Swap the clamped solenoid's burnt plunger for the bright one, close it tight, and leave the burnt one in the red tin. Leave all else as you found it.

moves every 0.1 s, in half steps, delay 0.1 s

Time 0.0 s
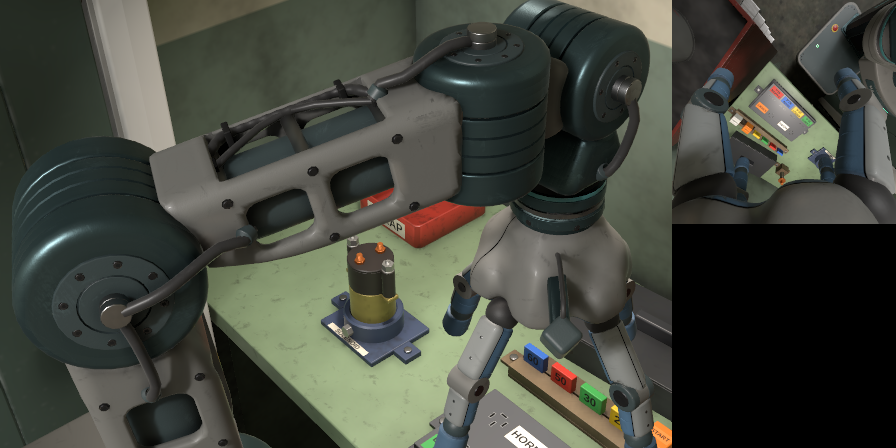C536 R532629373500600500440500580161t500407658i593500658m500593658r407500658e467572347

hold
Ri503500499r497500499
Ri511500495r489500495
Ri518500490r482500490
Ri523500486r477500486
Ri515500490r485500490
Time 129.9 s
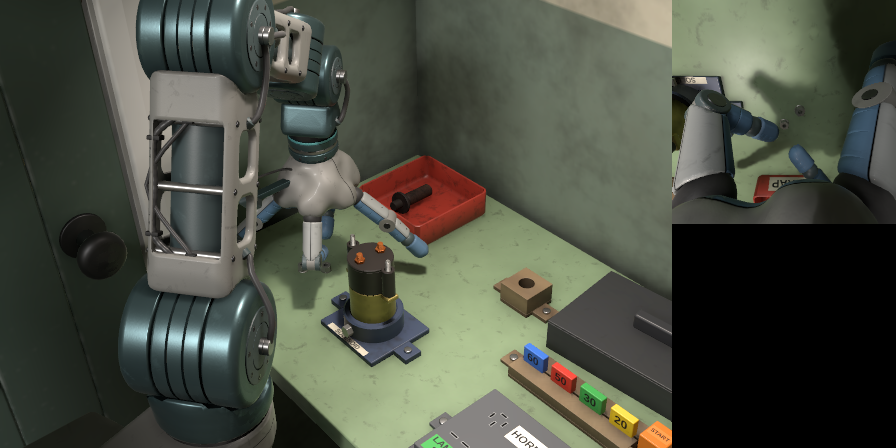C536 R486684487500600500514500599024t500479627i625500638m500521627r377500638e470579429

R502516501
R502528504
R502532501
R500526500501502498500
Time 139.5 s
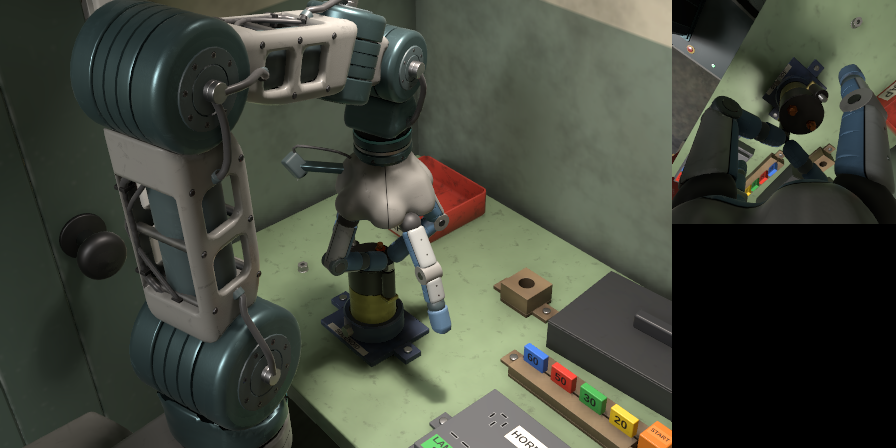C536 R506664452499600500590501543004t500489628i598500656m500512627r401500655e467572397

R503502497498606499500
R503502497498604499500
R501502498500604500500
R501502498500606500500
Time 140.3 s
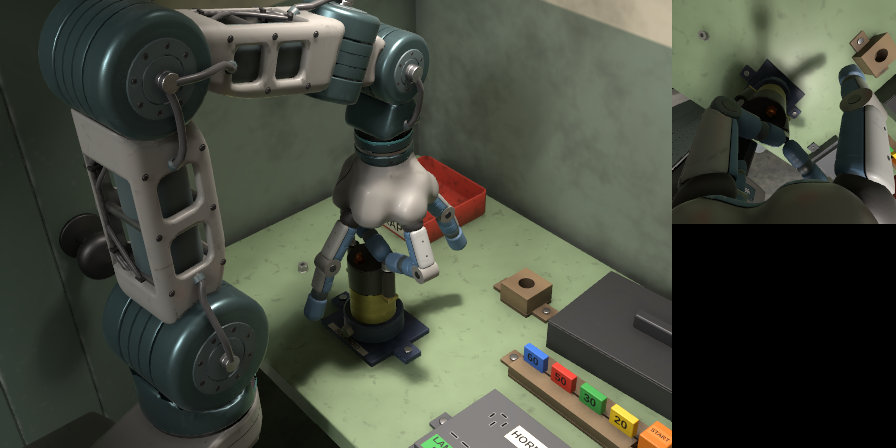C536 R506664452499600501547501412004t500489628i598500656m500511627r401500655e459572404

R501502498497598500500
R501500498500562500500
R501500498500524500500
R501500498500504500500
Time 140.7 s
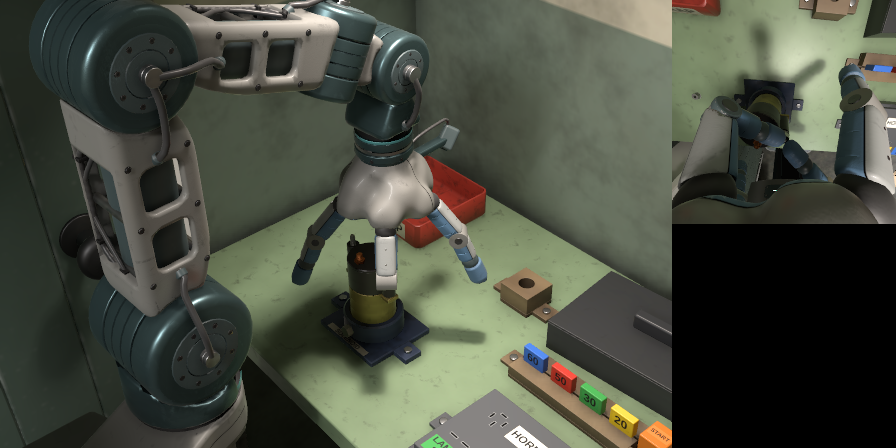C536 R506664452499600500493500400004t500489628i598500656m500511627r401500655e456572407

hold
hold
R501502498500496500500t500502499m500497497
Rt500501500m500501500
R501500498500496500500t500498500m500502500
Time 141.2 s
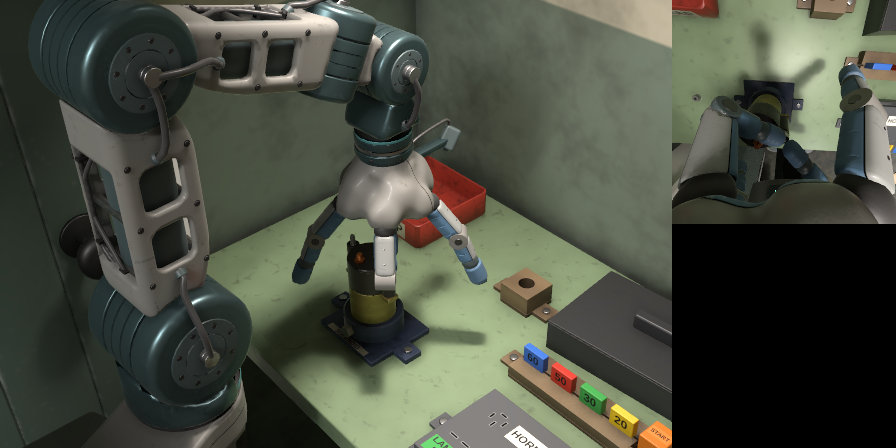C536 R506664452499600500492500400004t500489628i598500656m500511627r401500655e456572407

R501500498500488500500t500495500m500505500
R501502498500452500500t500490500i507500496m500508500r493500496
R500500500500414500500t500492500i515500491r484500491
R499500502500394500500i518500488r482500489
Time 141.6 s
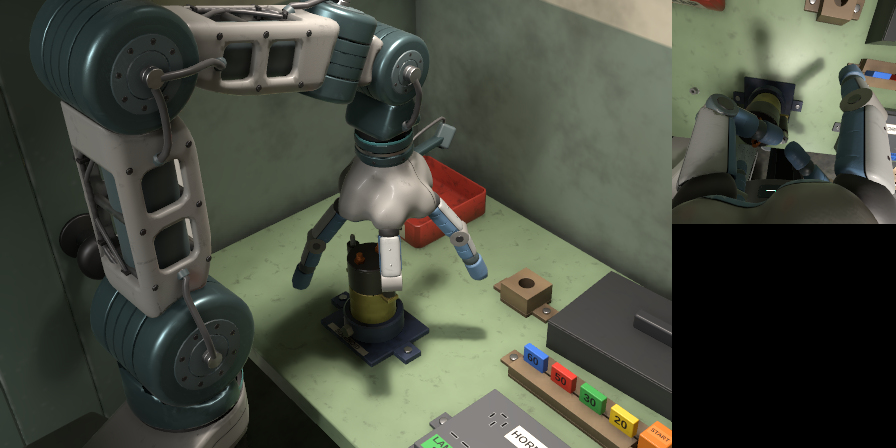C536 R506664451500600500507500400013t500484628i599500655m500516627r400500655e457572406

R498500499502390501500t500499500i514500490r484500489
R500500500502390501500i512500491r489500491
R500500500500390500500r492500494
R500500500500390500500i506500495
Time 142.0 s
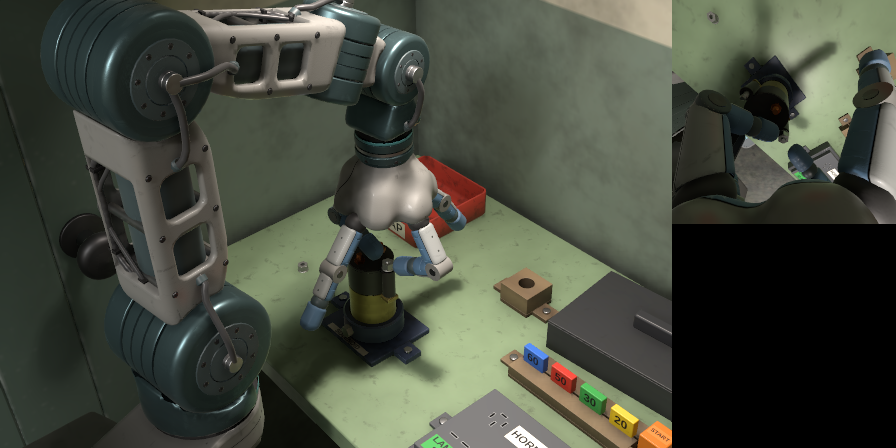C536 R506664451499600500576501435022t500479628i618500643m500520627r381500642e460572403

R500500500500390500500r497500498
R500500500502390501500
R500500500502390501500i501500499
R500500500500390500500
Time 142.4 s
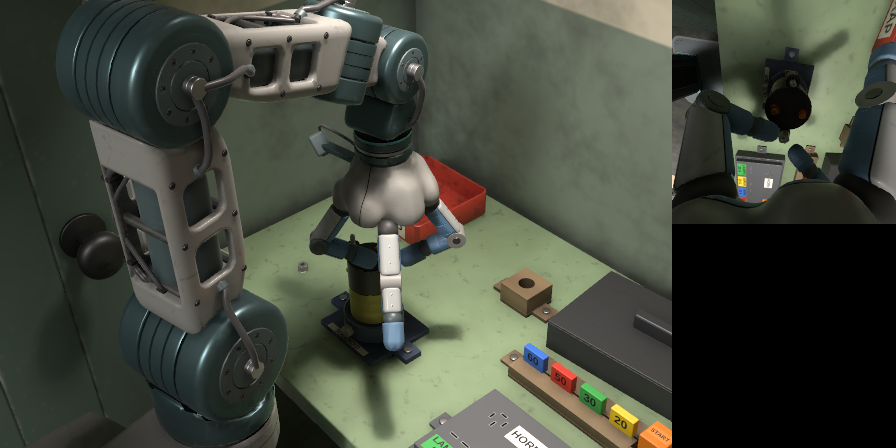C536 R506664452499600500600501509022t500479628i623500639m500520627r376500638e464572400

R502500501500392500500
R500500500500392500500
R500500500500390500500
R500500500500390500500
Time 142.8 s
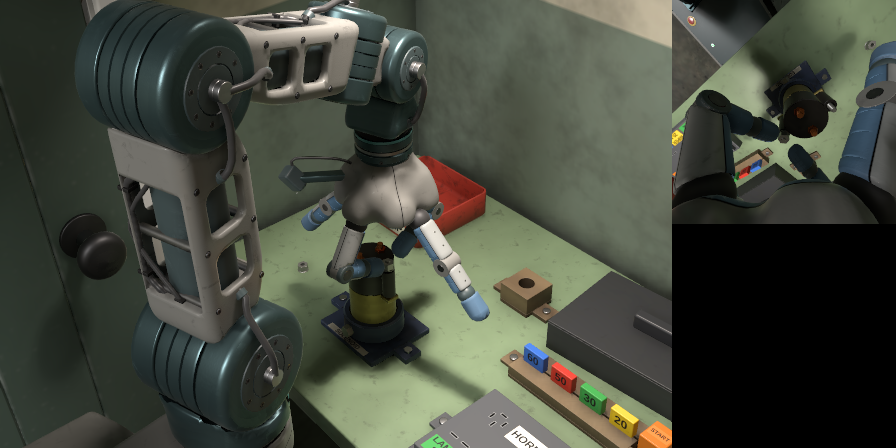C536 R506664452499600500563501578022t500479628i624500638m500520627r376500638e468572397

R500500500500392500500
R500500500500392500500
R500500500500390500500
R500500500500390500500
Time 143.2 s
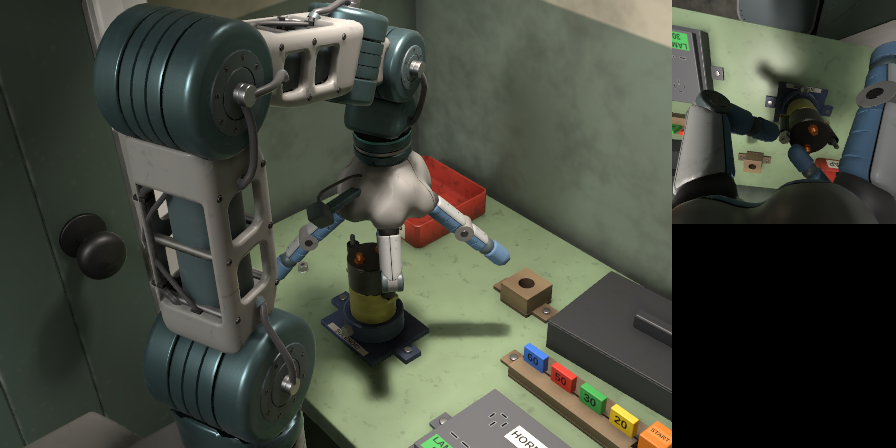C536 R506664452500600499488501599022t500479628i624500638m500520627r376500638e471572395

R500500500500390500500
R500500500500390500500
R500500500500392500500
R500500500502392501500
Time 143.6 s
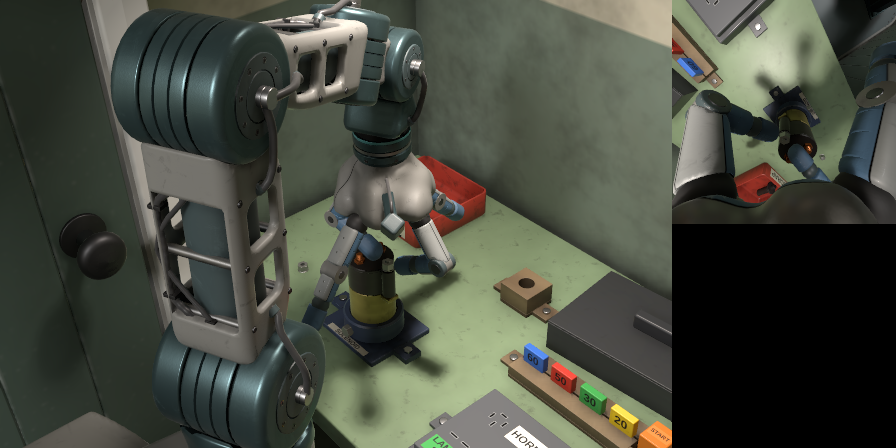C536 R506664452500600499420501560022t500479628i624500638m500520627r376500638e475572393

R500500500502390501500
R500500500500390500500
R499500502500398500500
R500500500500436500500
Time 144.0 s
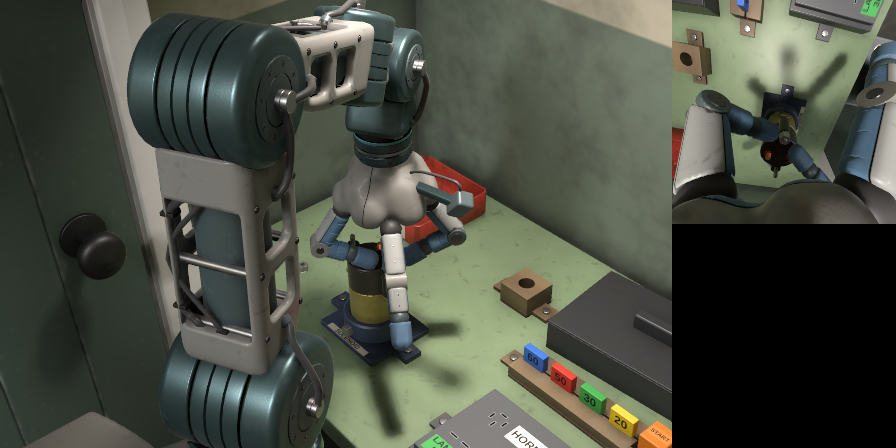C536 R506664452500600500401500484022t500479628i624500638m500520627r376500638e477573391

R501500498501476498500
hold
hold
hold
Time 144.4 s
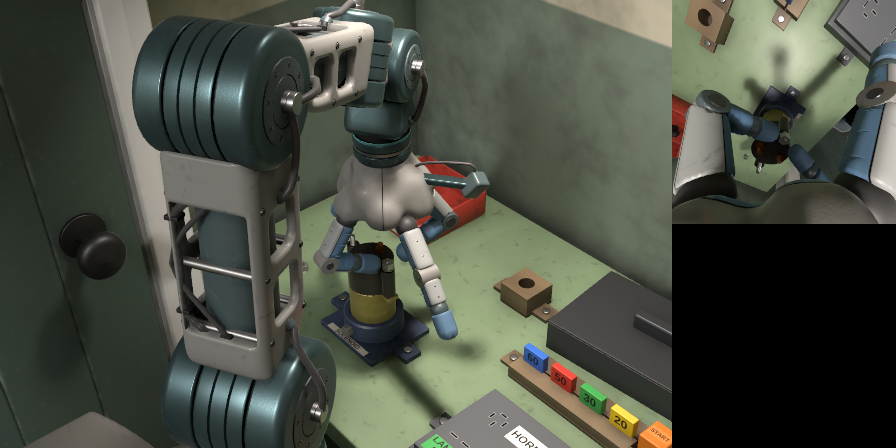C536 R506664452501600500410501457022t500479628i624500638m500520627r376500638e478573390

Rt500505500m500495501
hold
Rt500505500m500495500
Rt500505500m500495500
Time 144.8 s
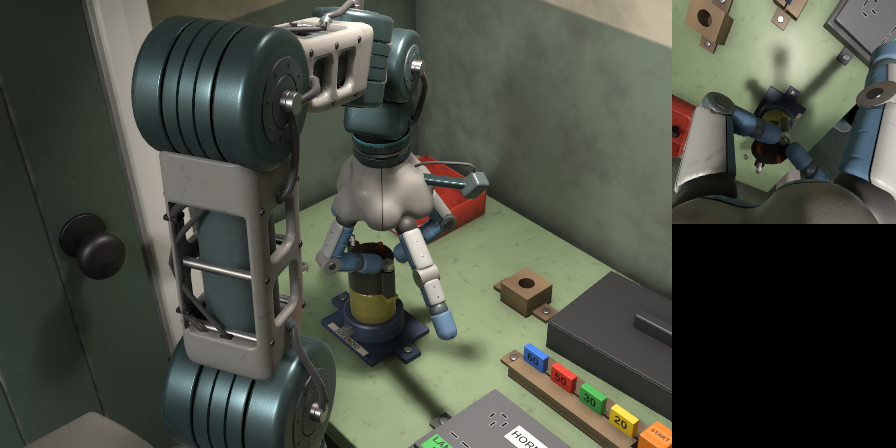C536 R506664452501600500410501457014t500484628i624500638m500516628r376500638e478573390

Rt500505500m500495500
Rt500505500m500495500
Rt500505500m500500499
Rt500501498i499500501m500498497
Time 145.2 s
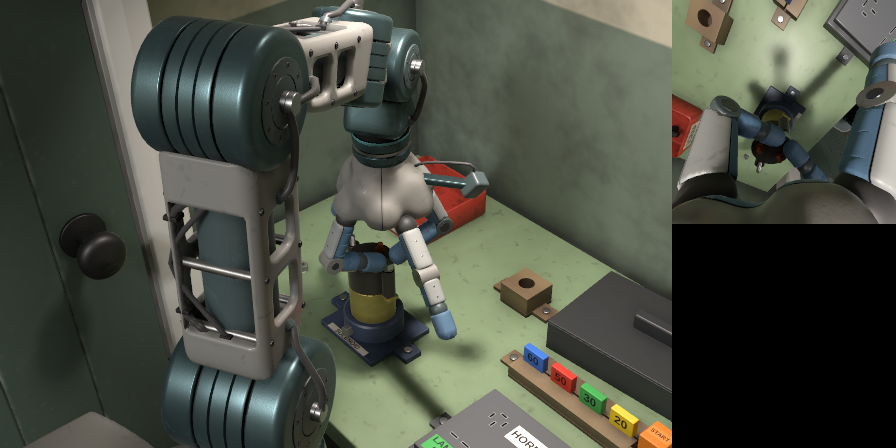C536 R506664452501600500410501457005t500489628i624500638m500512629r376500638e478573390

Rt500501497i496500504m500496496r503500502
Rt500500498i494500505m500496497r505500504
R500502500500524500500t500502499i493500506m500496498r506500505
R500500500500566500500i493500505m500496498r507500505
